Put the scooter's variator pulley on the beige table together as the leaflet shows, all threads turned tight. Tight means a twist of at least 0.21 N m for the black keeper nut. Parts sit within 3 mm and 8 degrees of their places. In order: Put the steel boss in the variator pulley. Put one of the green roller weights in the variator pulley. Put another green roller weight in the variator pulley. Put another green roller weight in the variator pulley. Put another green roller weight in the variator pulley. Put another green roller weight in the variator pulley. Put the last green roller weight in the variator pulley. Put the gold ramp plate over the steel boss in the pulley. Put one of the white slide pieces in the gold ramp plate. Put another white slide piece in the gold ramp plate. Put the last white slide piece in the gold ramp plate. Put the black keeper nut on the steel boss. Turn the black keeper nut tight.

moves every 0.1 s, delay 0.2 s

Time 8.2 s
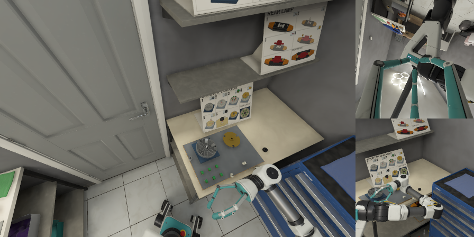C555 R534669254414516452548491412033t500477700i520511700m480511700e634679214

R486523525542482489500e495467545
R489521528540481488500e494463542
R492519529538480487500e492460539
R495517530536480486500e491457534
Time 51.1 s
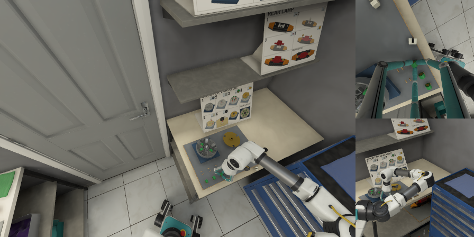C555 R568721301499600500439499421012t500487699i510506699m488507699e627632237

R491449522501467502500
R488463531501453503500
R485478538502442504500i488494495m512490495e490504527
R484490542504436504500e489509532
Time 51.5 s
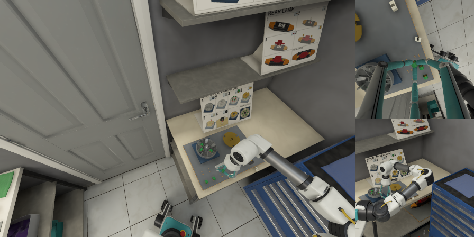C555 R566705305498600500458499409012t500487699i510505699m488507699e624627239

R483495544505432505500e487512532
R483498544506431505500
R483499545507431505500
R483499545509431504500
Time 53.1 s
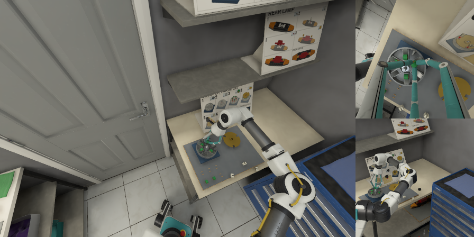C555 R550709351480598503592518536012t500487699i509506698m488507699e607644271

hold
R499502499
R498504500
R498505500
R499504500
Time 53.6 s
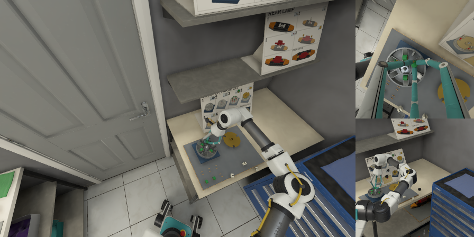C555 R550710351480598503591518537012t500487699i509506698m488507699e608645271

R501502499i491493496m513490494
R503501499
hold
R500501499500500498500
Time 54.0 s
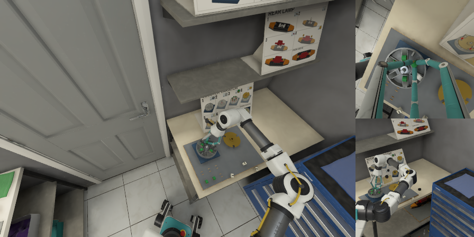C555 R551712351480598503591518536012t500487699i509505698m488507699e608646271

R496501500499500493500
R493502500498500487500i491496497m512489494
R491501501498500484500
R491501500498500484500
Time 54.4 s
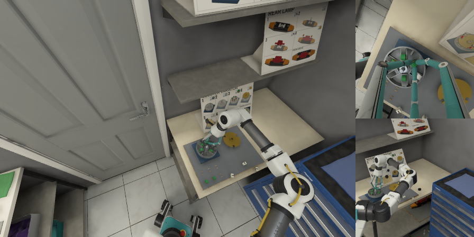C555 R551713351483599502592515536012t500487699i509504698m488507699e605644272

R493499500498500488500
hold
Rt499509497i495497499m510491496
Rt499508498i498498500m508492497
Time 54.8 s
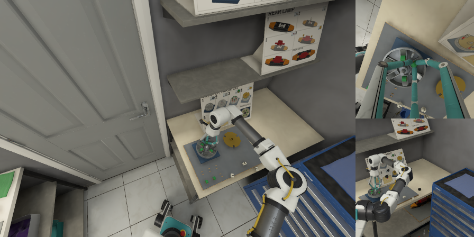C555 R550713351499600500593501536012t500487699i509505698m488506699e600640277

R499499499i497498499m509491496
hold
hold
hold
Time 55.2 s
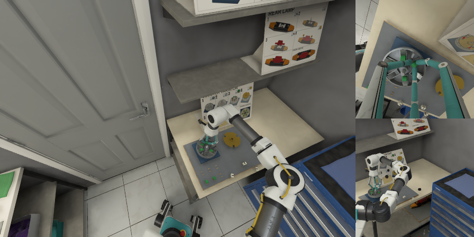C555 R550713351500600499593500536012t500487699i509505699m488507699e599640277

Rt499507497i497498499m508492496
Rt500503499i499499500m504496499
Rt500499500i501500500m499500500
Ri501501500
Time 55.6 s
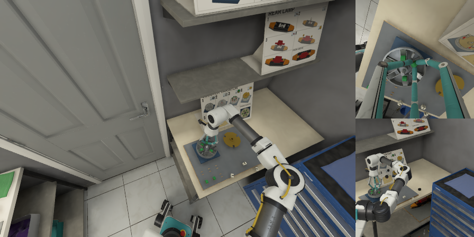C555 R550713351500600499593500536013t500486699i510505699m488507699e599640277

Rt500499500i502501500m499501500
Rt500498500i502501500m498501500
Rt500496500i503502500m497502500
Rt500497500i504502500
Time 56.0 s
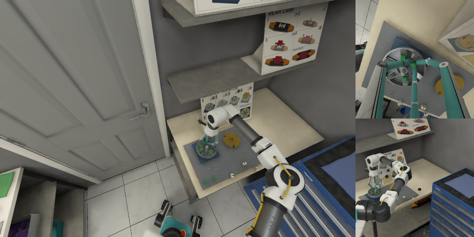C555 R550713351500600499593500536017t500484699i512506699m486508699e599640277

Ri503502500m499500500
Ri503502500
hold
R499491500i503502501m501500500
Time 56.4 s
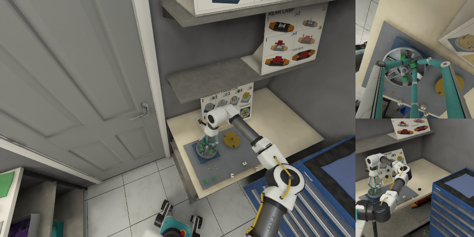C555 R550713351500600499593500536023t500482699i514508698m483509699e599640277

R499480499
R500472487500504500500
R502470469500510500500
R504478449500515500500m499500500
R506486435500519500500e538487460
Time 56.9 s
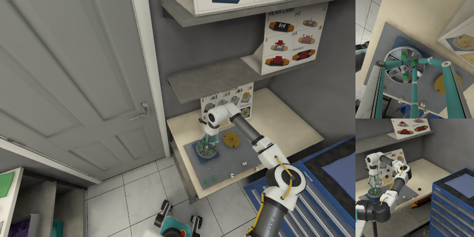C555 R550708349500600499594500535024t500481699i516509699m484509699e601637274

R507494426500522500500t500499500m499501500
R508497423500523500500
R508499422499523500500
R508499423499523500500
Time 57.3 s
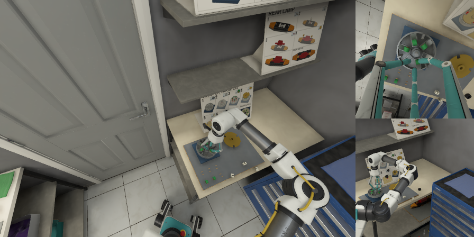C555 R552703330500600501599500515025t500481699i516509699m483509699e613633261

R507509427498522500500
R506521434499520500500e526508459
R504534450499515500500
R501540468499509500500
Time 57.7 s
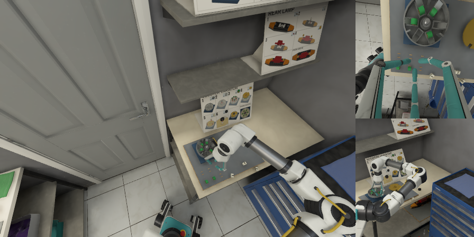C555 R555705307500600501600500490026t500480699i516509699m483510699e623633247

R500534484
R499521494499502500500
hold
R498502498
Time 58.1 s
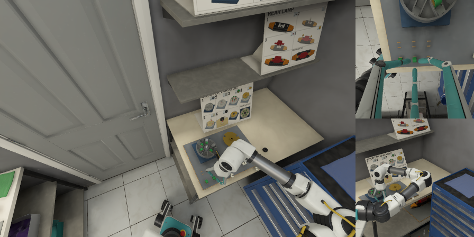C555 R556716297500600500598500480026t500480699i516509699m483510699e626638243

R498500499
hold
hold
R499503500500498500500
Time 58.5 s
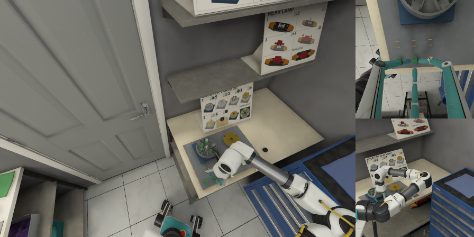C555 R556718296500600500598500479026t500480699i516509699m483510699e626638244

R499510500500495500500
R499515500500494500500
R499517500
R499513500
hold
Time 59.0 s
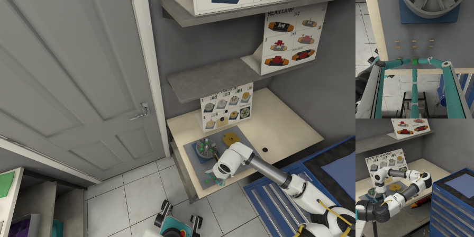C555 R556722296500600500599500484026t500480699i516509699m483510699e626640244

hold
hold
hold
Rt500501500i499500500
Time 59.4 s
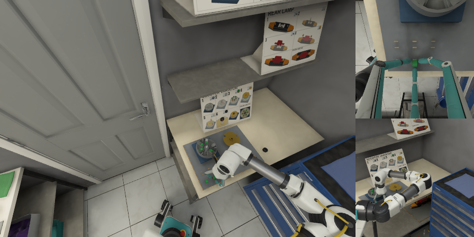C555 R556724297500600500599500485026t500480699i516509699m483510699e626641244

Rt500505500i496498500m504498500
hold
Rt500505500i496498500m504498500
Rt500505500i496498500m504497500
Rt500499500i501500500m504497500
Rt500502499i497498499m502498499
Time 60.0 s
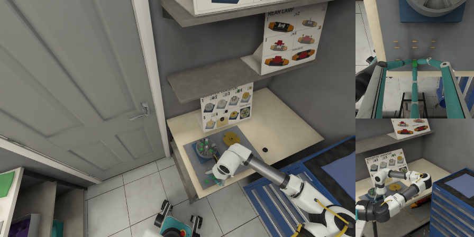C555 R556724297500600500599500485017t500486700i513508700m487508699e626641244

Rt500507497i491494496m506496497
Rt500511496i486492495m511494495
Rt500511497i486491495m513493495
Rt500510497i487491495
